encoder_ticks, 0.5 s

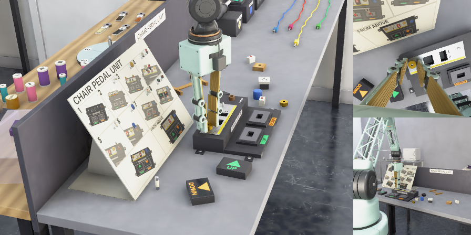R joints -24 41 102 0 37 -129, 739 320 80, 0 0 -100, -45 -89 0, 32. Torso joints 97. Camera 274 1689 864, 33 -82 -47, -94 -35 -6
1772,2514,3210,2048,2469,580,32,97

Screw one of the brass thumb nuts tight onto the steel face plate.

1772,2513,3210,2048,2469,730,0,97
